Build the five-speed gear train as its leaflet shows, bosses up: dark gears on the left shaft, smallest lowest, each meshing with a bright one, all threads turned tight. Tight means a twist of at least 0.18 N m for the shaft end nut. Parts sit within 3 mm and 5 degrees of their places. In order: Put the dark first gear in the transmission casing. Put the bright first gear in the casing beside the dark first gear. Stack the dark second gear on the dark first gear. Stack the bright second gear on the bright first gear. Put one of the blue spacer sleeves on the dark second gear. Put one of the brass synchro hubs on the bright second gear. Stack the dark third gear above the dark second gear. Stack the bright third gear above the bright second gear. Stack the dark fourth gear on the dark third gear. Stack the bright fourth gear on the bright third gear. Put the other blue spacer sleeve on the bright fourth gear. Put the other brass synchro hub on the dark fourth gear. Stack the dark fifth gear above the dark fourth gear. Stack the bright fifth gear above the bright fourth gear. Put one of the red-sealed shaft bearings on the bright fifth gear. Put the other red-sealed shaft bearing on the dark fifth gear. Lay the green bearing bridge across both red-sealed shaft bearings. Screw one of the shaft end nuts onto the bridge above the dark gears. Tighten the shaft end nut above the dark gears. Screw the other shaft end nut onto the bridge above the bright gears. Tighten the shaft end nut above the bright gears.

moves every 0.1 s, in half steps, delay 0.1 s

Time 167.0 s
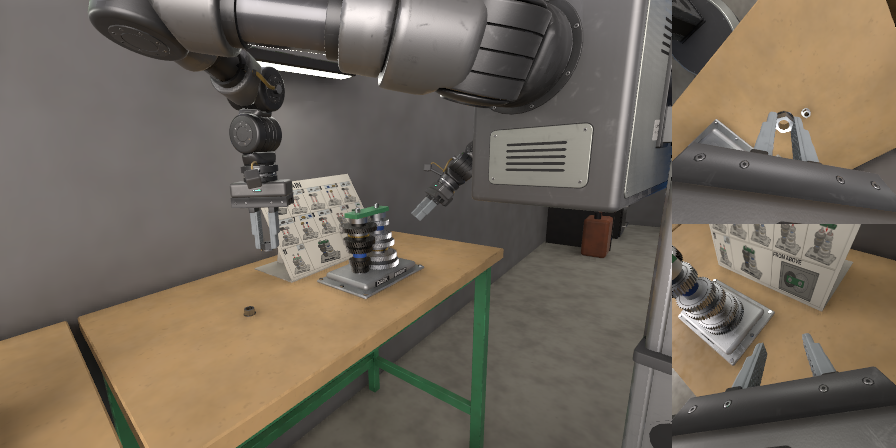C513 R567560522429571502502500600051e675491516 L468547415500600500401500516021e451457358

L588462596500494500500e543446617
L588460596500494500500e549454611
L587460597500494500500e553466607
L588462599501494499500e560470602
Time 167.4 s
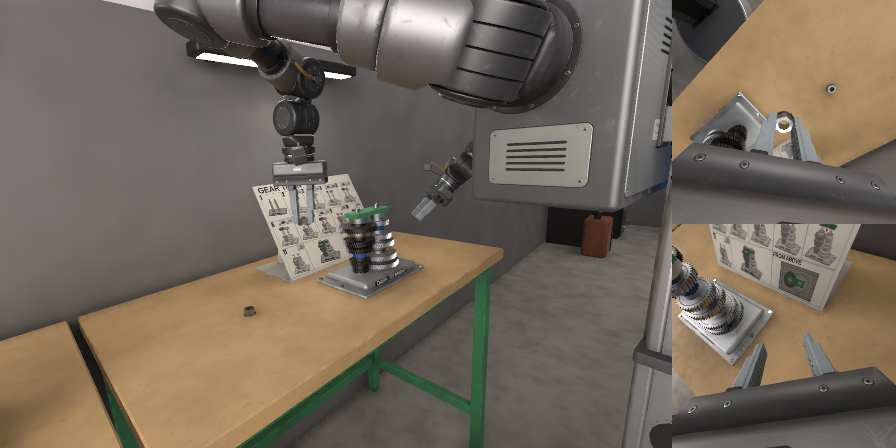C513 R567560522429571502502499600051e675491516 L486539434500600500401500513021e459448381

L587464597501494499500
L588466599
L585468596500496500500
L581472592500496500500
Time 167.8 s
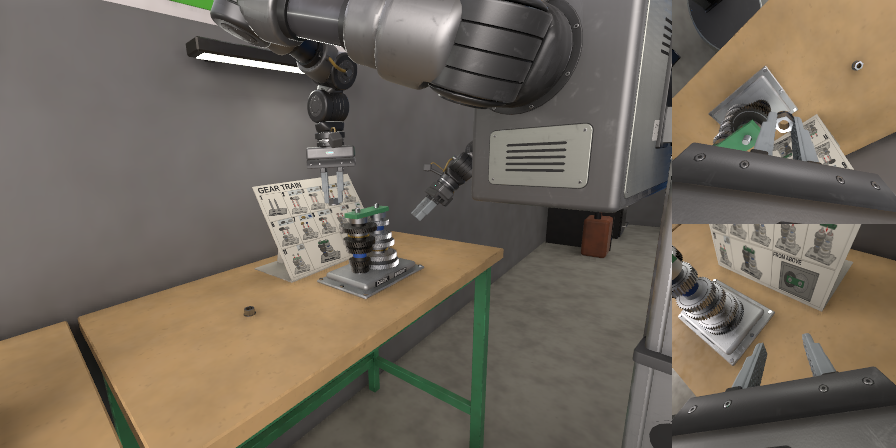C513 R567560522429571502502499600051e675491516 L503532453500600500400500509021e472443401

L568482577
L551490557
L529498533e533494526
Le516492510
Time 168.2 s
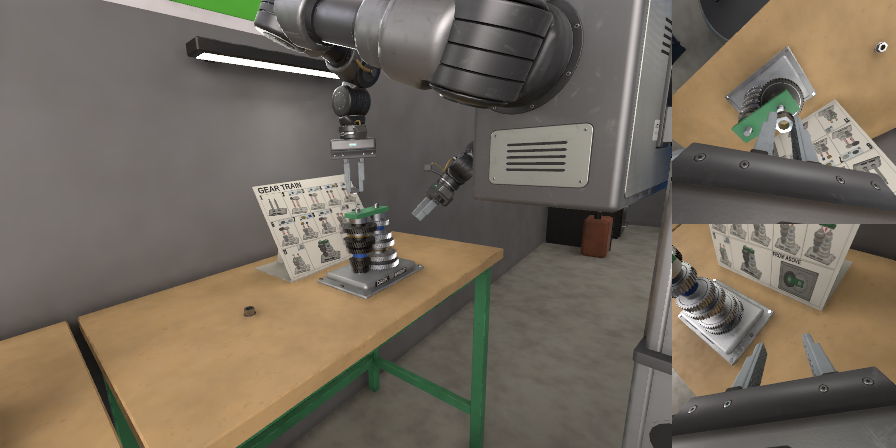C513 R567560522429571502502500600051e675491516 L515529468500600499400500508021e485442415

hold
L499498499
hold
L500498500500498500500
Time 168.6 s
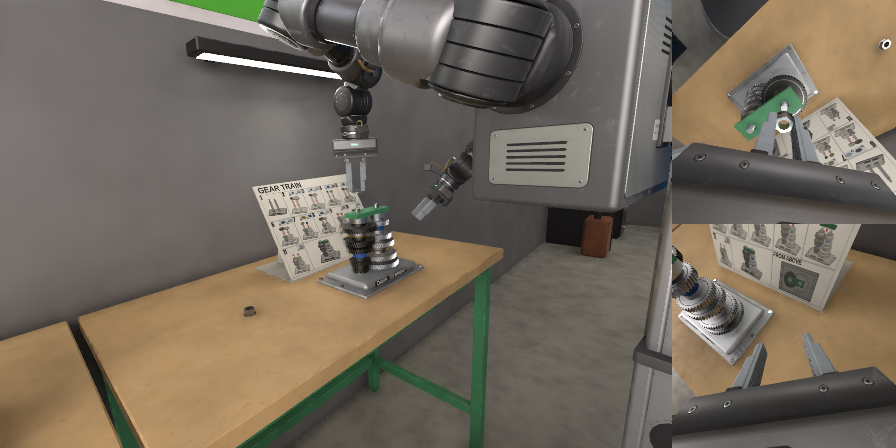C513 R567560522429571502502499600051e675491516 L516529468500600500400500508021e487441417

hold
L500508500
L499522499
L499536499
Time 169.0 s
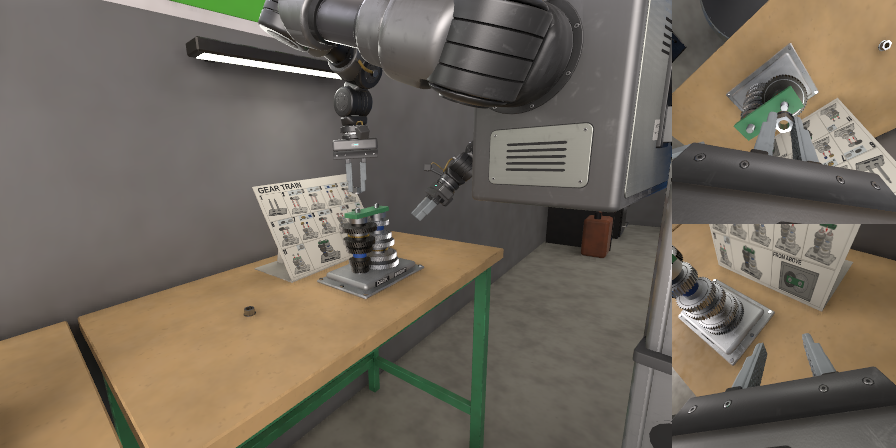C513 R567560522429571502502500600051e675491516 L516530468500600500400500507021e487441417

L500544497
L500540500
L501532499
L500522500
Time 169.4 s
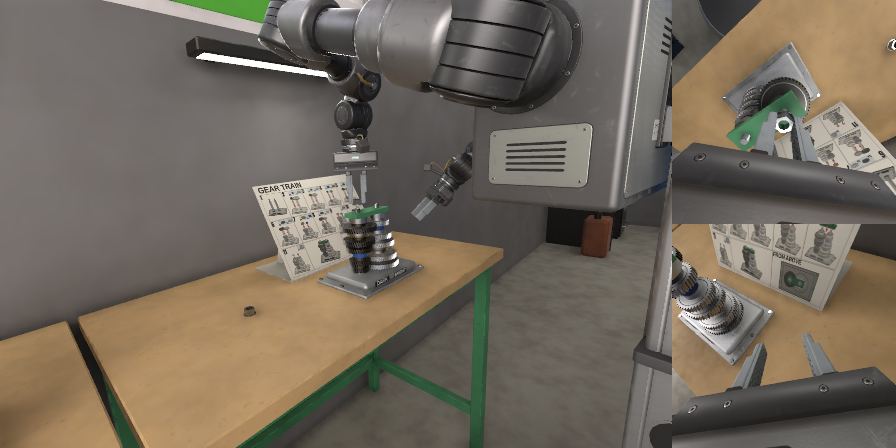C513 R567560522429571502502500600051e675491516 L516538468500600500400500507021e486447418

L501518499
L500512500
hold
hold
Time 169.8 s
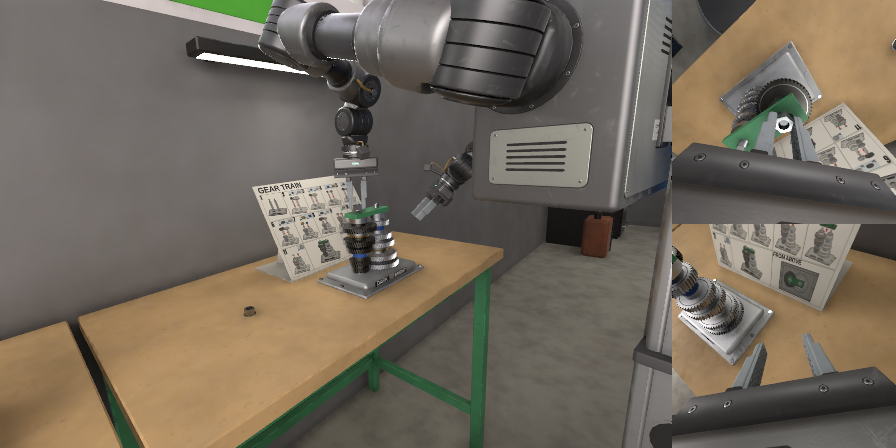C513 R567560522429571502502500600051e675491516 L516541468500600500400500507021e486449419

L500502500500532500500
L500502500500566500500
L500502500500598500500e510478498
L500502500500614500500
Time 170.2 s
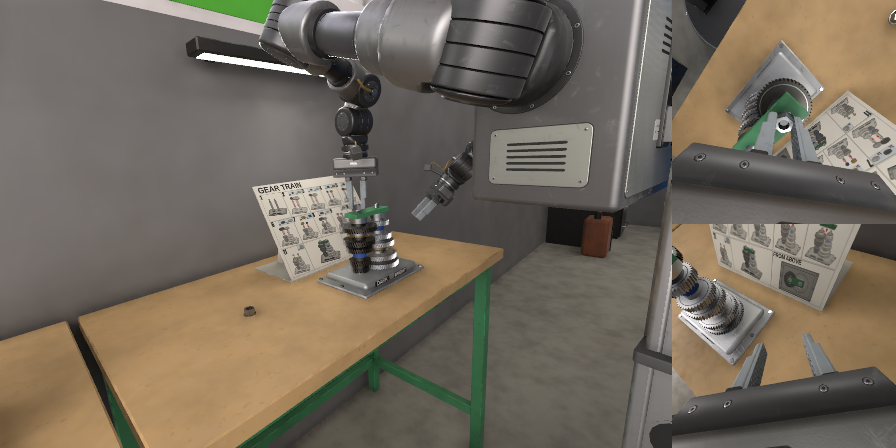C513 R567560522429571502502499600051e675491516 L516541468500600500406500534021e486448419

L500502500500624500500
L501502499500626500500e513476498
L501502499500624500500
L501502499500624500500
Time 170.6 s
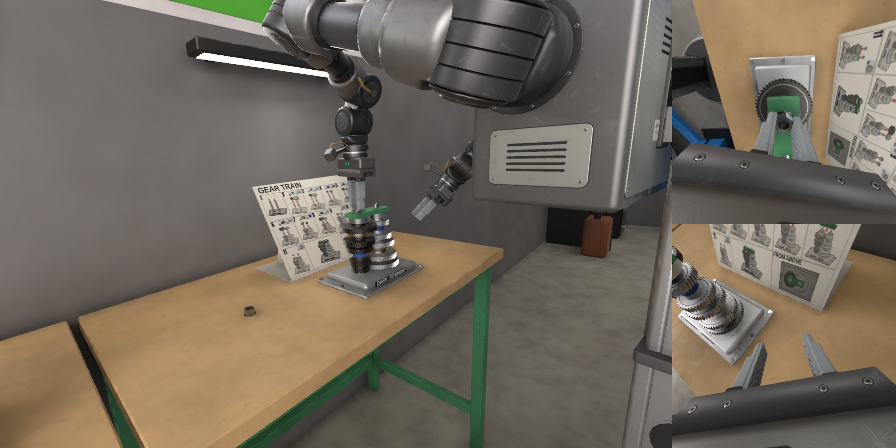C513 R567560522429571502502500600051e675491516 L515541468500600500461500592021e489444419

L501502499500626500500e518474501
L501502499500626500500
L501502499500628500500
L501502499500626500500e507494501
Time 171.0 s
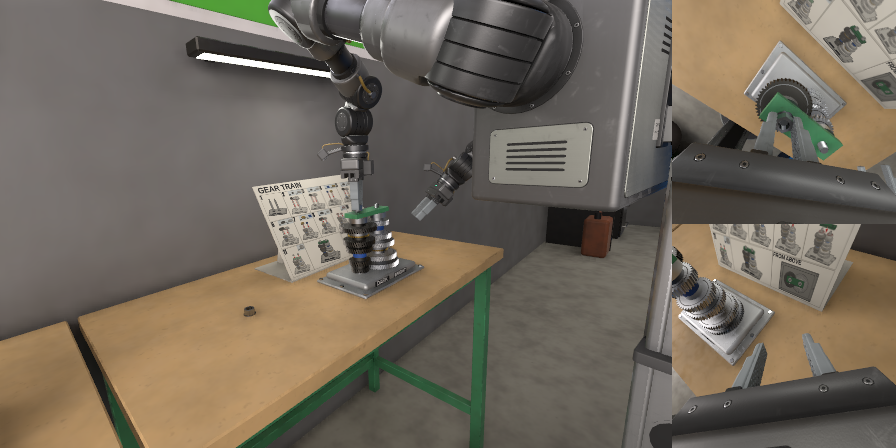C513 R567560522429571502502500600051e675491516 L515541468500600500544500590021e492439419

L501502499500626500500
L501502499500626500500e500502500
L500502497500626500500e494508500
L500502497500626500500
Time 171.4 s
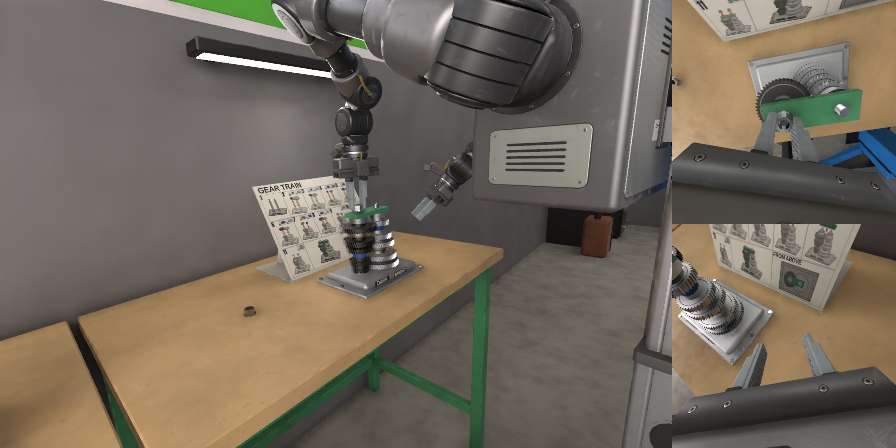C513 R567560522429571502502500600051e675491516 L516541469500600500597500526021e494437419

L500502497500626500500e497504500
L500502497500624500500
L500502497500624500500e497504500
L500502497500624500500
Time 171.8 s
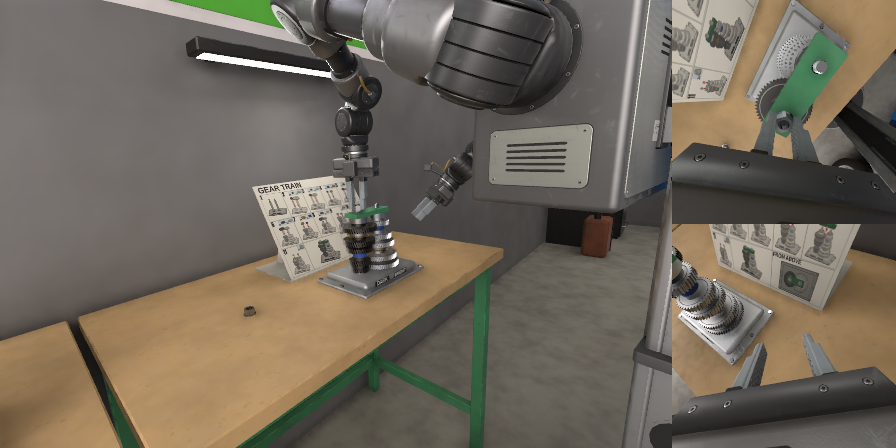C513 R567560522429571502502500600051e675491516 L516541469500600500583500444021e493437419

L500502497500626500500e496506501
L500502497500626500500
L499502499500626500500e496506501
L499502499501624501500
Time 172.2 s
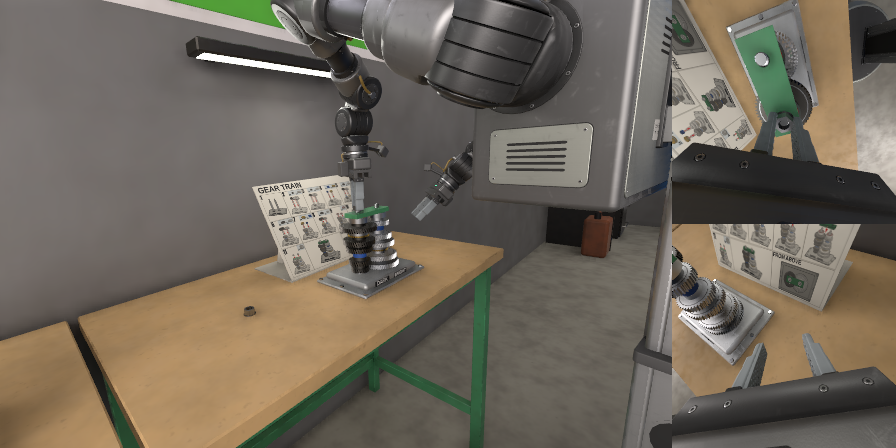C513 R567560522429571502502500600051e675491516 L516541468500600500513500401021e493437419

L499502499500610500500
L499502499500590500500
L499502499501554501500
hold
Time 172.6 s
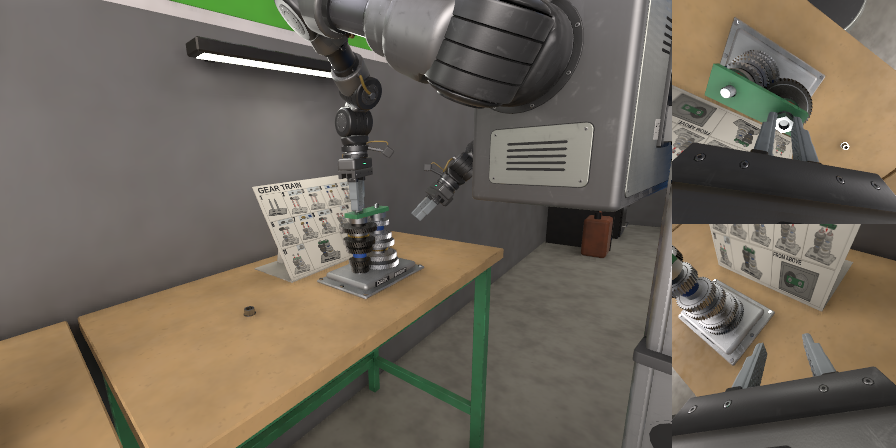C513 R567560522429570502502500600051e675491516 L516541468500600500446500416021e495436420

L499502499500504500500
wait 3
L499502499500498500513
hold
hold
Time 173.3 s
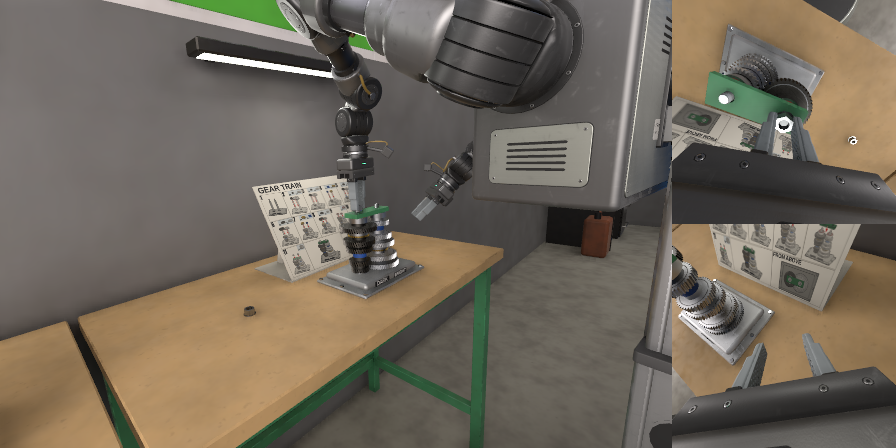C513 R567560522429571502502500600051e675491516 L516541468500600500442500418021e496435420

hold
hold
hold
L501500501500484500500
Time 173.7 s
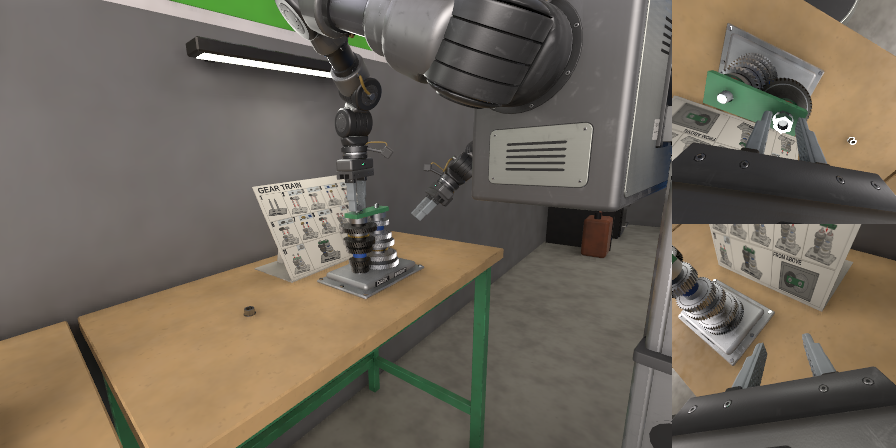C513 R567560522429571502502500600051e675491516 L516541468500600500443500418034e495435420

L500500500500454500500
L500500500500420500500
L500500500500394500500
L500500500500380500500
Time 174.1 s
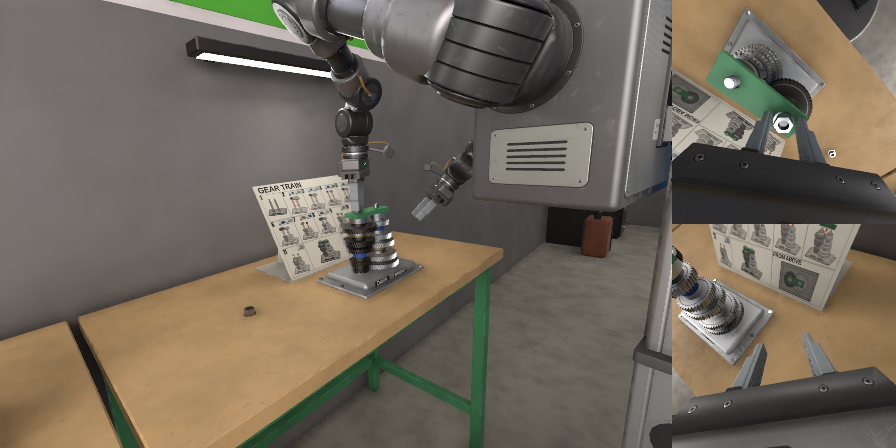C513 R567560522429571502502500600051e675491516 L516541468500600500476500403034e494437420

L499500499500376500500
L499498499500376500500
L500500500500376500500
L500500500500374500500
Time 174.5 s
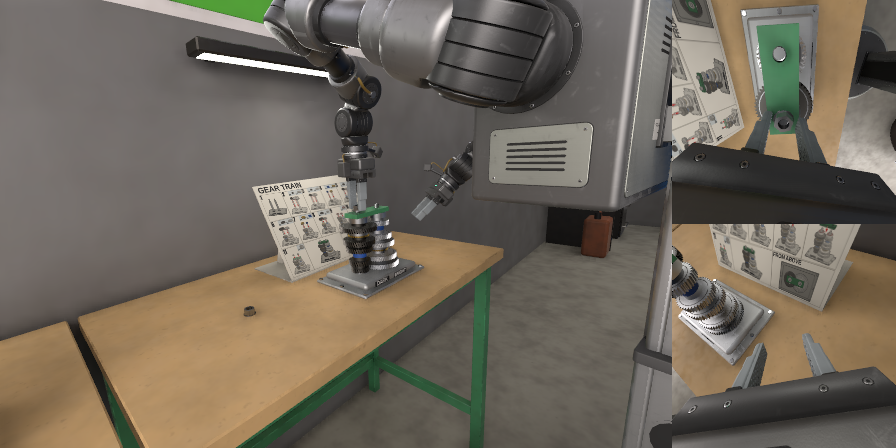C513 R567560522429571502502500600051e675491516 L516541468500600500556500417034e490442419

L500500500500374500500
L500500500500374500500
L500500500500376500500e492518500
L501500499500376500500
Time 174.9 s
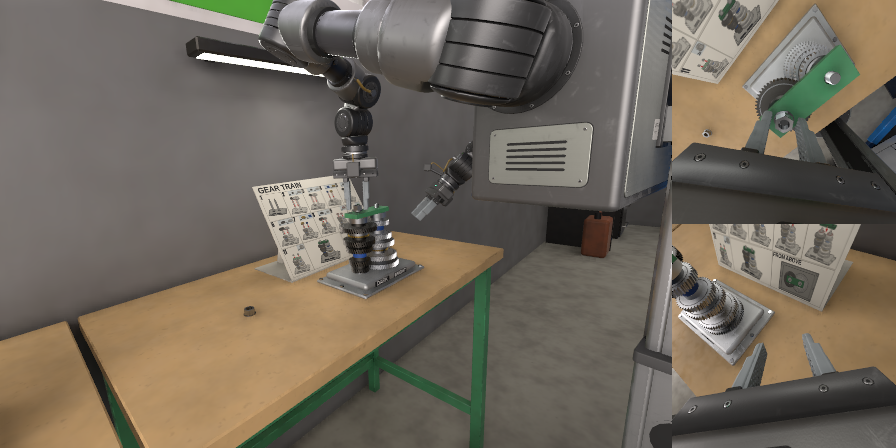C513 R567560522429571502502500600051e675491516 L516541468500600500599500488034e486448419

L499500499500376500500e496514501
L500500500500374500500e499506501
L499500499500374500500
L501500499500376500500e504494501
